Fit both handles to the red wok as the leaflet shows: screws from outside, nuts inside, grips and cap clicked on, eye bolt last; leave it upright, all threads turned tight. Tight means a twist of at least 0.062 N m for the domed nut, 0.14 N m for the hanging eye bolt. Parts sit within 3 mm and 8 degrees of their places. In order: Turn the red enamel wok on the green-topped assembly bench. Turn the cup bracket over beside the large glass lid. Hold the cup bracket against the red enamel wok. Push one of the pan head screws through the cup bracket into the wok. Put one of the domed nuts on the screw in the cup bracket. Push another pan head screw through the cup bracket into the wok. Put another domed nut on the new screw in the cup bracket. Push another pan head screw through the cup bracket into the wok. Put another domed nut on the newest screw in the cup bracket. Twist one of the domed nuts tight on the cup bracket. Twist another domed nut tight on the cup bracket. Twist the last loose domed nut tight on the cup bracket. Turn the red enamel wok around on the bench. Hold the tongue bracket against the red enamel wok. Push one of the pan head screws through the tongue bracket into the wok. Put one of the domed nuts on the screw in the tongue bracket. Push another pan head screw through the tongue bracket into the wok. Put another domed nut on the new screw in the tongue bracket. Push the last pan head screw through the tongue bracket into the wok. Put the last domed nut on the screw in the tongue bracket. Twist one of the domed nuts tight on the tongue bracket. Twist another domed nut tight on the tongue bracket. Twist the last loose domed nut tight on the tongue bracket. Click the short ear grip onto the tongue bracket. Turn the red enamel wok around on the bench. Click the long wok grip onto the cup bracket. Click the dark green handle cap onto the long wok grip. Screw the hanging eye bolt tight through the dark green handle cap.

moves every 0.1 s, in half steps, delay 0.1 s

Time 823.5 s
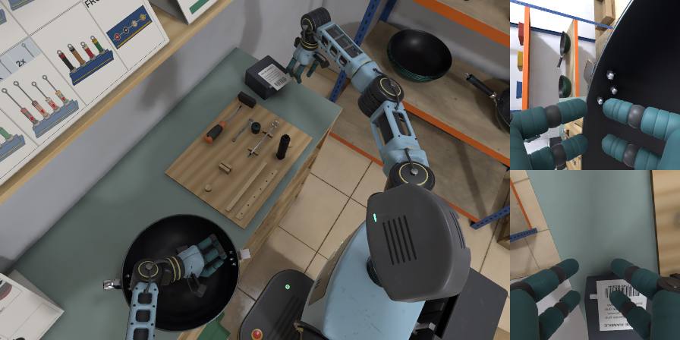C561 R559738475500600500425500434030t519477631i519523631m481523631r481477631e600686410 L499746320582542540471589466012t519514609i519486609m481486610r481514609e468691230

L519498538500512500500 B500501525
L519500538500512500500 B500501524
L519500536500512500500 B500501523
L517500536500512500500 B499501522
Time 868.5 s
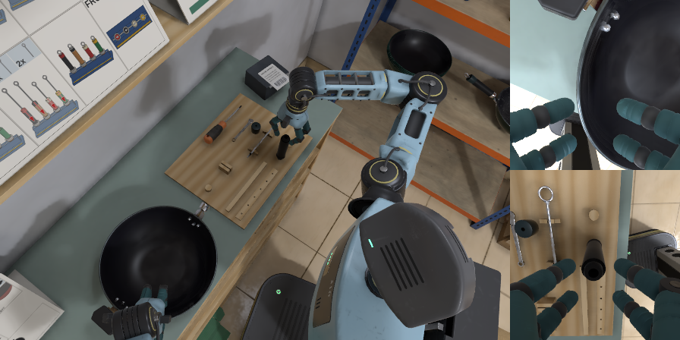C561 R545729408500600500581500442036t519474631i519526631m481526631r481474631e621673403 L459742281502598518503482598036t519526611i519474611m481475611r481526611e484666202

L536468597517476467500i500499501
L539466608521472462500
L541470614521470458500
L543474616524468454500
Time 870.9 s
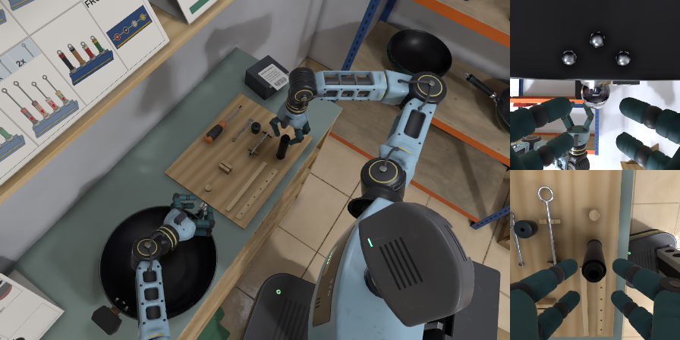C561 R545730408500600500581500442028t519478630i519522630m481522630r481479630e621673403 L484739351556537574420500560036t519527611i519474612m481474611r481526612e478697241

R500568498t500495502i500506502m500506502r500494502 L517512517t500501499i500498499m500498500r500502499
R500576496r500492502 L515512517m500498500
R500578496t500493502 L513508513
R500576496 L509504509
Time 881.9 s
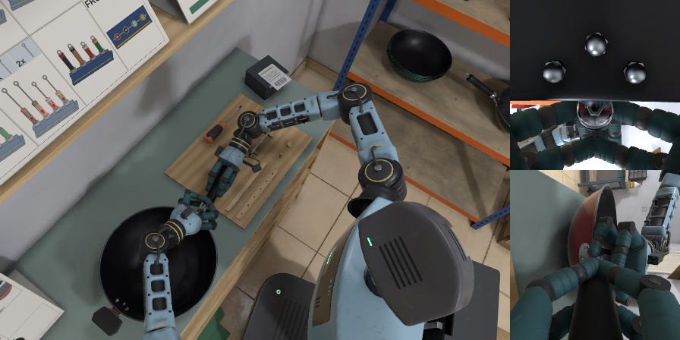C561 R491739363455529416482405477000t520498628i519505629m481502628r481497628e587694410 L487742356556537574420500560020t519518608i519482608m481495606r481505606e480699245

R496498496
R500500494502508502500
R505500492504512502500
R507500491504516504500
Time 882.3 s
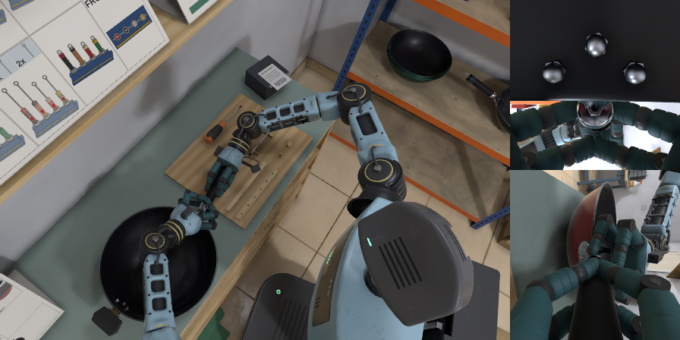C561 R490740363453529416482404477000t520498628i519505629m481502628r481497628e587694410 L487742356556537574420500560020t519518608i519482608m481495606r481505606e480699245

R509498489504516504500
R507498489502514504500
R505498488502512504500
R503500488
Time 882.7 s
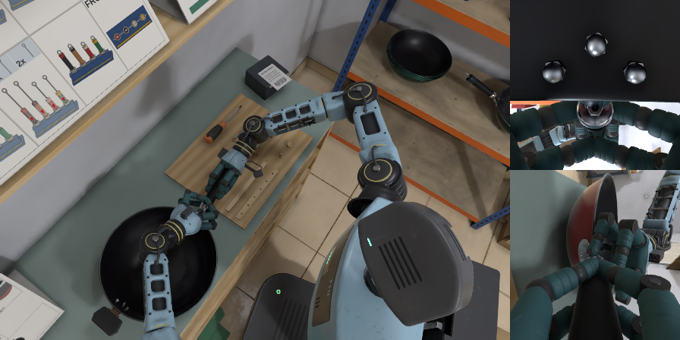C561 R491740362447529421482404477000t520498628i519505629m481502628r481497628e591693410 L487742356556537574420500560020t519518608i519482608m481495606r481505606e480699245

R501502490
hold
hold
R500498496
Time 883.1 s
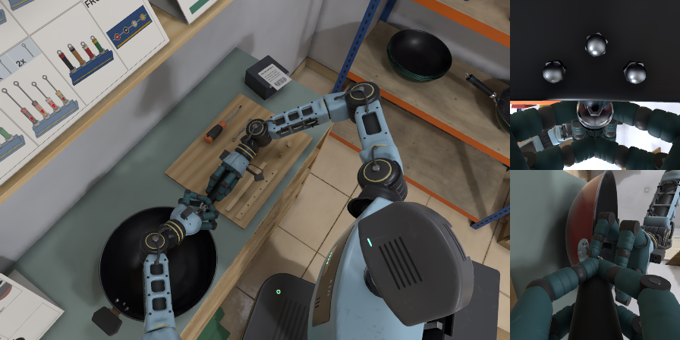C561 R491740361443529423483404477000t520498628i519505629m481502628r481497628e592693410 L487742356556537574420500560020t519518608i519482608m481495606r481505606e480699245

hold
hold
Lt500483487i500524475m500520478r500480479
Li500525474m500521477r500480478
hold
Lt500483487
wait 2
R498500494
R495500490
R493502485
R493502485
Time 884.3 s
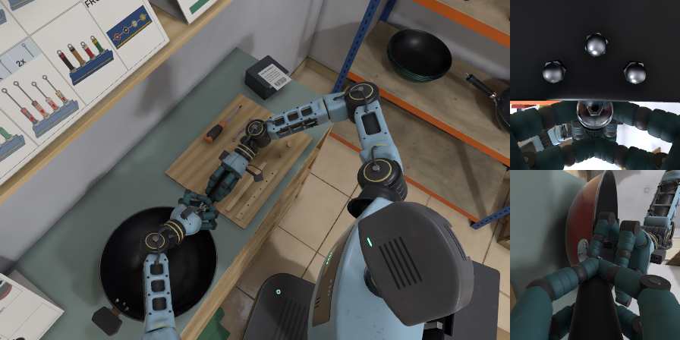C561 R490740360443529423483404477000t520498628i519505629m481502628r481497628e592693410 L487742356556537574420500560019t519518608i519482608m481496607r481504606e480699245

R493502485
R493504483
R491504481
R491504481
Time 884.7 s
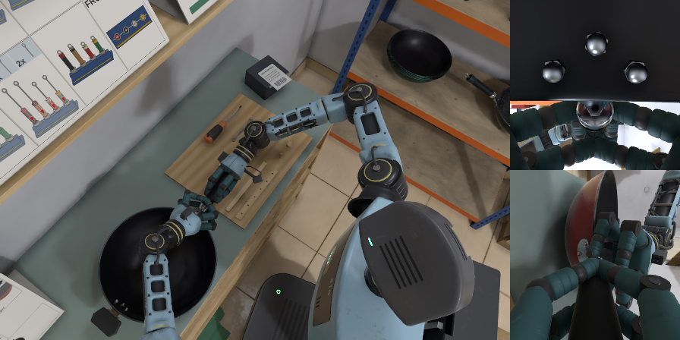C561 R489741359443529423483404477000t520498628i519505629m481502627r481497628e591694410 L487742356556538574420500560019t519518607i519482607m481496607r481504606e480699245

R493504483
hold
hold
R499502492
R502500496
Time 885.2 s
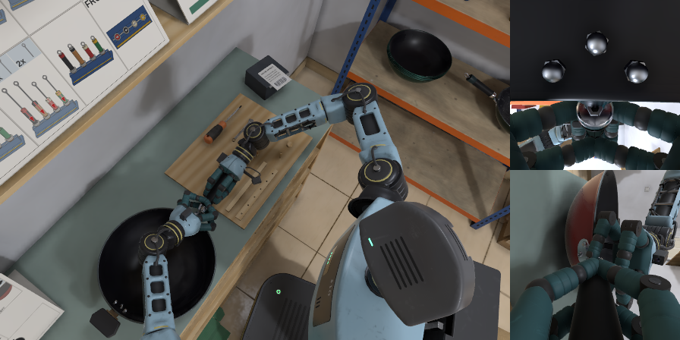C561 R489741359443529423483404477000t520498628i519505629m481502627r481497628e590694410 L487742355555538574420500560019t519518607i519482607m481496607r481504606e480699245

R506498500
R510496505
R512496505
R511496507
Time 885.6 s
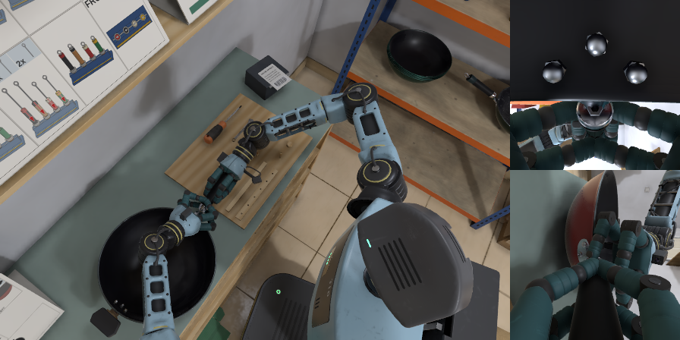C561 R489740359443529423482404477000t520498628i519505629m481502627r481497628e591694410 L487742355556537574420500560019t519518607i519482607m481496607r481504606e480699245

R510494505500500500500
R508494505
hold
hold
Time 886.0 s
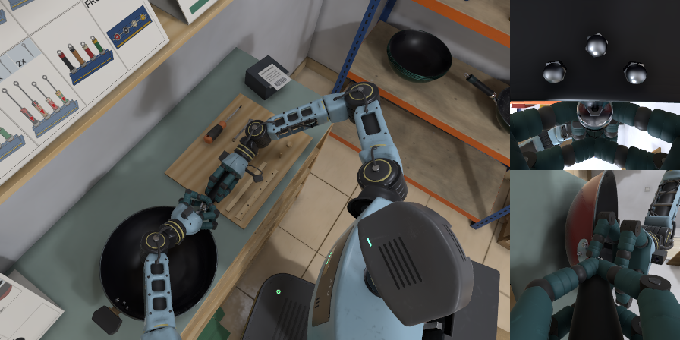C561 R490740360443529423482404477000t520498628i519505629m481502627r481496628e592693410 L487742356556537574420500560019t519518607i519482608m481496607r481504606e480699245

hold
R504498498t498518488i500468476m500472478r500530477
R502500496t499504496i500485490m500489492r500513491
Rt499486502i500508500m500512502r500490501
R500500496t499480503i500517502m500521503r500481502
Rt499479504i500519503m500523504r500479503
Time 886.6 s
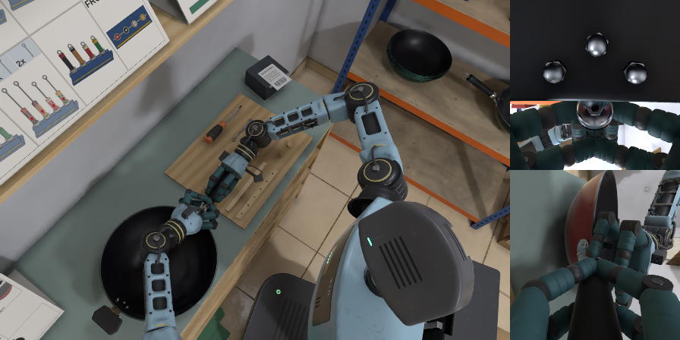C561 R490740360443529423482404477000t520492628i519508628m481505628r481493628e592693410 L488742356556537574420500560019t519518607i519482608m481496607r481504606e480699245

Rt498485502i500518503m500521503r500480503
R500498496t499496500i500507501m500509501r500492501
R502498498t499501500i500501500m500501500r500500501
R508494505i500498500m500497500r500503500
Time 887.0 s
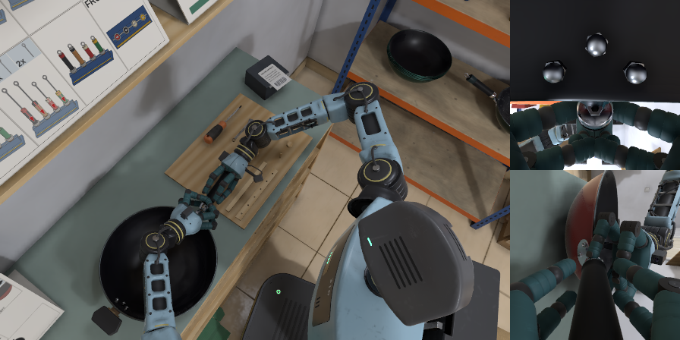C561 R490740360443529423482404477035t519475631i519525631m481527631r481473631e592693410 L487742356556537574420500560019t519518607i519482608m481496607r481504606e480699245

R517490517r500503500
R529484532
R540480547i500499500
R546476556
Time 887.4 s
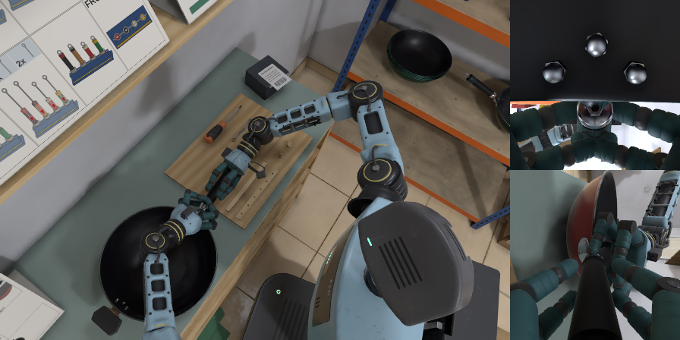C561 R492739363443529423482404477031t518477631i519524631m481524631r481476631e594692410 L487742356556537574420500560019t519518607i519482608m481496607r481504606e480699245

R547476560
R547474560
R547474558
R542478550
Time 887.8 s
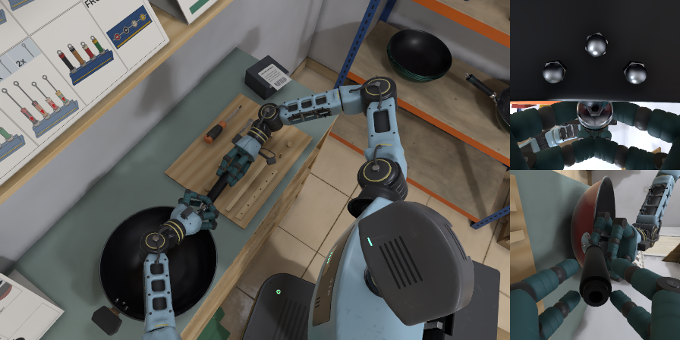C561 R500735374443529424482404477030t518477631i519523631m481523631r481477631e601687410 L487742356556537574420500560019t519518607i519482608m481496607r481504606e480699245

R533482537
R520488522
hold
hold
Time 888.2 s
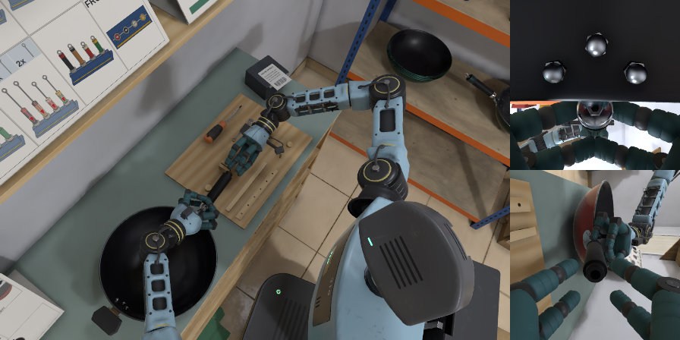C561 R505733380443529423482404477030t518477631i519523631m481523631r481477631e605684409 L487742356556537574420500560019t519518607i519482608m481496607r481504606e480699245

hold
hold
R505504512508496497500
R512508531515490491500
R520514556525484484500
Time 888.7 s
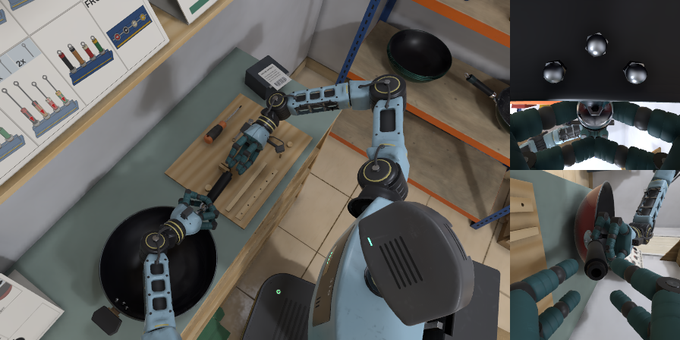C561 R506733381444531423482405475030t518477631i519523631m481523631r481477631e605684409 L487742356556537574420500560019t519518607i519482608m481496607r481504606e480699245

R524518574534478477500
R529522587542478471500
R529522589547480468500
R529522589549486466500
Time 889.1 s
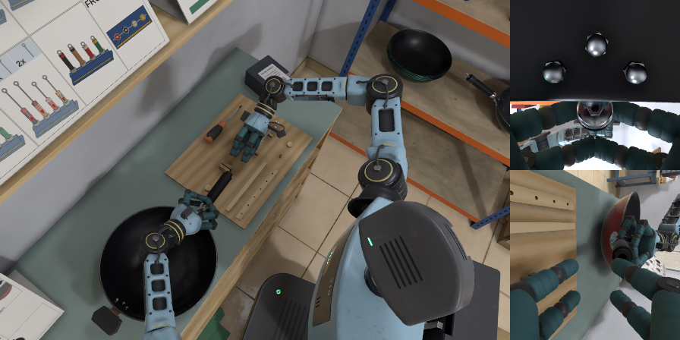C561 R510736393457550425475414456030t518477631i519523631m481523631r481477631e603684410 L487742356556537574420500560019t519518607i519482608m481496607r481504606e480699245

R529520585551490466500
R529520583551494466500
R528520580553498466500
R528520579553500466500
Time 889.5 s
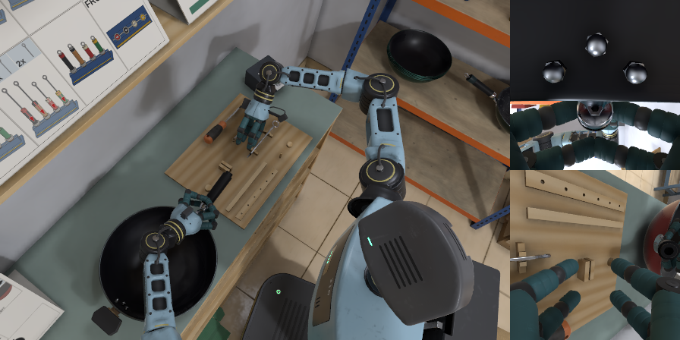C561 R515741408473575440464434434030t518477631i519523631m481523631r481477631e599685410 L487742356556537574420500560019t519518607i519482608m481496607r481504606e480699245

R526520574553504468500
R526518572555508470500
R526518570555510470500
R524518570556514472500
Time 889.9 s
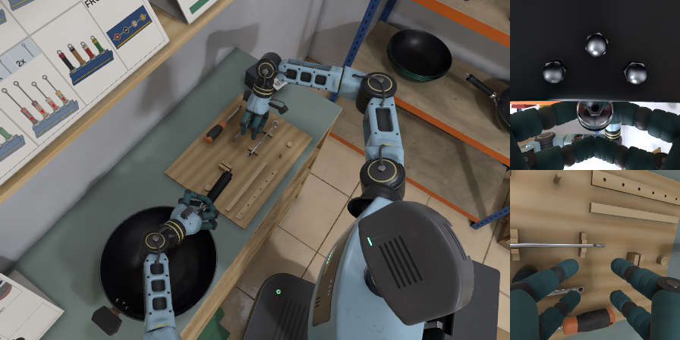C561 R518744419485591461455458421030t518477631i519523631m481523631r481477631e597684411 L487742356556537574420500560019t519518607i519482608m481496607r481504606e480699245

R523518566554516474500
R520516556548514480500
R515512541539512485500
R510506525
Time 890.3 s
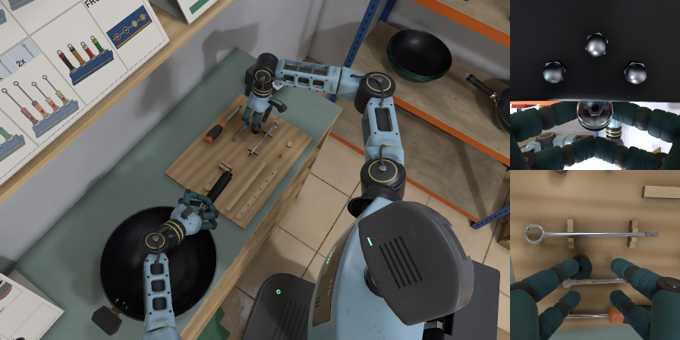C561 R522748431496599489445489417030t518477631i519523631m481523631r481477631e596684411 L487742356556537574420500560019t519518607i519482608m481496607r481504606e480699245

hold
hold
hold
R502498496502500500500
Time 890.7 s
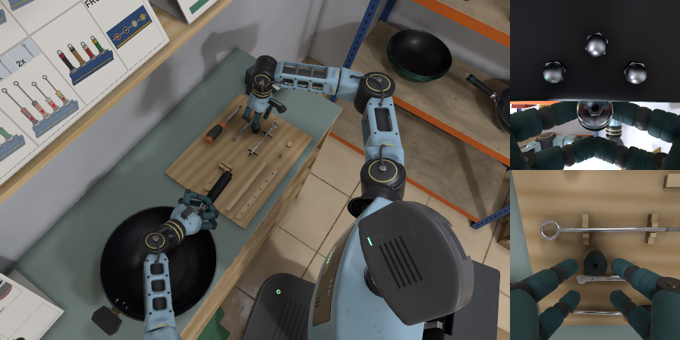C561 R523749435500600499442499418030t518477631i519523631m481523631r481477631e596684411 L487742356556537574420500560019t519518607i519482608m481496607r481504606e480699245

hold
hold
hold
R500510496
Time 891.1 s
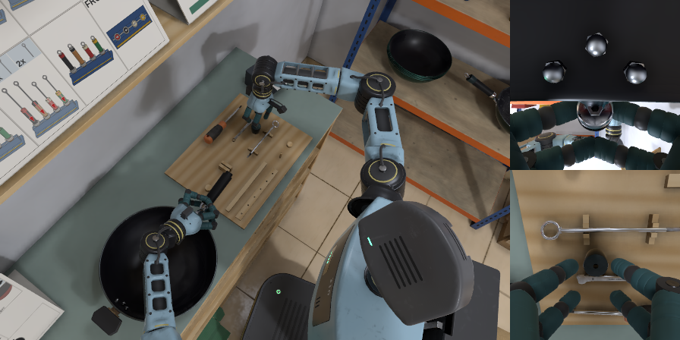C561 R524749435500600500442500418030t518477631i519523631m481523631r481477631e596684411 L487742356556537574420500560019t519518607i519482608m481496607r481504606e480699245

R500524496
R500540496
R500548496
R502548496e484506503
